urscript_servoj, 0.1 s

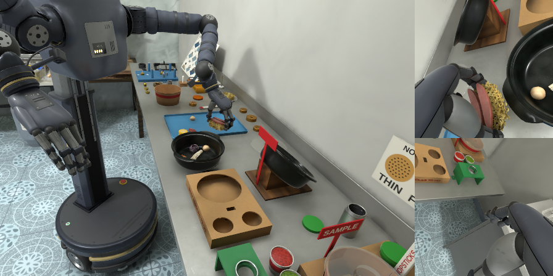R joints -14 147 -26 120 46 2 92, 455 -423 265, 0 0 -100, 100 0 0, 96, tips 15 -12 123, 21 106 124, 4 106 125, -13 107 122, -28 104 102. L joints 90 50 -117 114 38 -52 80, 527 186 103, -1 0 -100, -99 14 1, 77, tips 15 0 125, 24 -92 126, 6 -92 125, -10 -42 59, -21 -40 53. Torso joints 718. Base. Camera 898 -672 582, -37 77 -51, 88 48 8
servoj([-0.2402, 2.5574, -0.4514, 2.1028, 0.8083, 0.0336, 1.6125]) # right
rq_move(0) # right
set_thumb([0.015, -0.012, 0.123]) # right
set_index([0.021, 0.106, 0.124]) # right
set_middle([0.004, 0.106, 0.125]) # right
set_ring([-0.013, 0.107, 0.122]) # right
set_little([-0.028, 0.104, 0.102]) # right
servoj([1.5731, 0.8657, -2.0394, 1.9856, 0.6718, -0.9121, 1.3956]) # left
rq_move(51) # left
set_thumb([0.015, 0.000, 0.125]) # left
set_index([0.024, -0.092, 0.126]) # left
set_middle([0.006, -0.092, 0.125]) # left
set_ring([-0.010, -0.042, 0.059]) # left
set_little([-0.021, -0.040, 0.053]) # left
set_torso([0.718])
set_base([0.000, 0.000, 0.0000])

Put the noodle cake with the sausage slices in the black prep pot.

servoj([-0.2410, 2.5581, -0.4518, 2.1020, 0.8085, 0.0354, 1.6126]) # right
servoj([1.6671, 0.7960, -2.1272, 1.9040, 0.8632, -0.6216, 1.0121]) # left
rq_move(92) # left
set_thumb([0.015, -0.007, 0.125]) # left
set_index([0.023, -0.089, 0.126]) # left
set_middle([0.006, -0.091, 0.125]) # left
set_little([-0.021, -0.040, 0.054]) # left
set_base([0.000, 0.000, -0.0004])
